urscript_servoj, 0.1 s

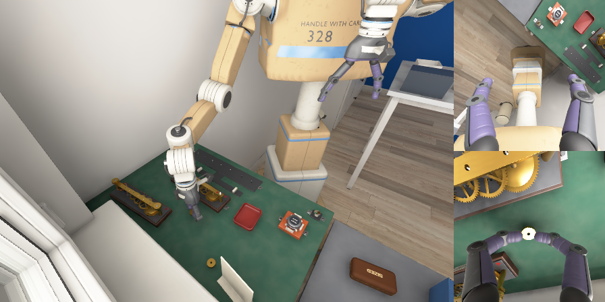R joints 24 20 25 52 -38 -80 -23, 389 -489 845, 0 0 -100, 87 50 0, 17, tips 0 -18 129, 0 15 130. L joints 118 -14 -93 91 -79 27 -73, 283 -30 1190, 0 0 -100, 0 -100 0, 126, tips 0 75 146, 0 -74 147. Torso joints 672. Base. Camera 800 -383 1448, -77 2 -64, 5 100 -2
servoj([0.4266, 0.3485, 0.4322, 0.8990, -0.6610, -1.3925, -0.4031]) # right
rq_move(220) # right
set_thumb([0.000, -0.018, 0.129]) # right
set_index([0.000, 0.015, 0.130]) # right
servoj([2.0566, -0.2503, -1.6297, 1.5843, -1.3754, 0.4635, -1.2746]) # left
rq_move(0) # left
set_thumb([0.000, 0.075, 0.146]) # left
set_index([0.000, -0.074, 0.147]) # left
set_torso([0.672])
set_base([0.000, 0.000, 0.0000])

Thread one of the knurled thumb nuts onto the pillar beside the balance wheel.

servoj([0.3898, 0.3047, 0.5743, 1.0570, -0.7877, -1.5330, -0.3862]) # right
rq_move(251) # right
set_thumb([0.000, -0.014, 0.128]) # right
set_index([0.000, 0.009, 0.127]) # right
servoj([2.0565, -0.2491, -1.6289, 1.5866, -1.3754, 0.4627, -1.2732]) # left
